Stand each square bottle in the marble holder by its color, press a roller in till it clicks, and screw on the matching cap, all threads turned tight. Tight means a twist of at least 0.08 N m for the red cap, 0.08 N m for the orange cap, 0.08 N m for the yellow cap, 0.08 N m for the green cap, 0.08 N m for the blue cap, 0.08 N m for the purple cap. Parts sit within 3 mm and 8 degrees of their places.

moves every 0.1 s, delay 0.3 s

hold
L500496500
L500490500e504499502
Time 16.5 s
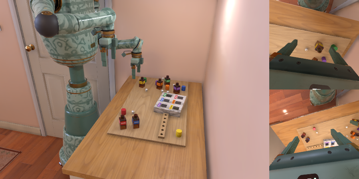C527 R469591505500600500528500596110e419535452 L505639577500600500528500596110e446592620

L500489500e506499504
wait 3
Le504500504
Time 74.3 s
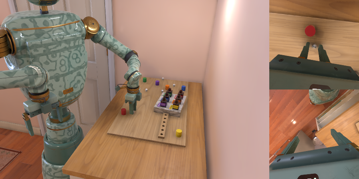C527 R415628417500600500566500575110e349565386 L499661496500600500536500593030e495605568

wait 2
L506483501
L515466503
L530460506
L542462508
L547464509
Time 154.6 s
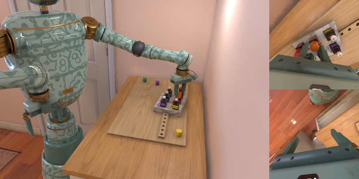C527 R415628417500600500566500575110e349565386 L566642512500600500410500456036e507587555

L487483546500460501500
L483491557500454501500
L482499561500452500500
L481505562500450500500
L482512561500450501500
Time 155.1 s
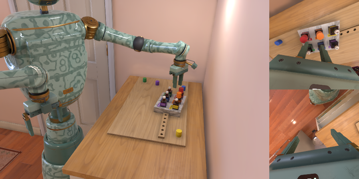C527 R415628416500600500566500575110e349565386 L563631523501600500432500427039e507582571

L483518559500451501500
L483522558500451501500
L483523558500452500500
L483522558500452500500
L483522557500452500500
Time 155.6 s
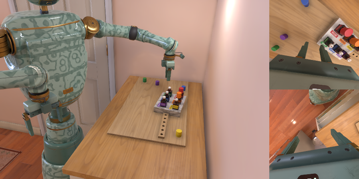C527 R415628417500600500566500575110e349565386 L552637558500600500523500403039e495567603

L486521550500457500500
L488520542501464500500
L493515525501477500500
L497509511500488500500
L499505502500495500500
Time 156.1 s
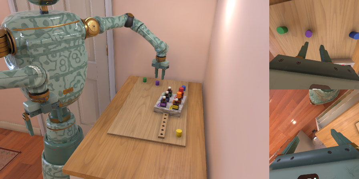C527 R415628417500600500566500575110e349565386 L544648584500600500584500446039e490553610

hold
hold
hold
L501509500
L501518499
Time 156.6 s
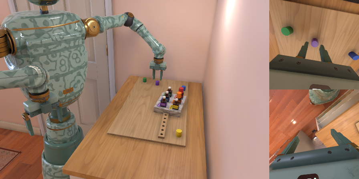C527 R415628417500600500566500575110e349565386 L543653590500600500595500468039e490553610

L501519500
L501513500
hold
L499501500
hold
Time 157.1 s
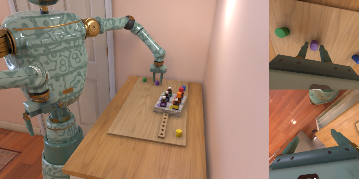C527 R415628417500600500566500575110e349565386 L543659590500600500595500468039e490558609

L500500500500500500484
hold
hold
hold
hold
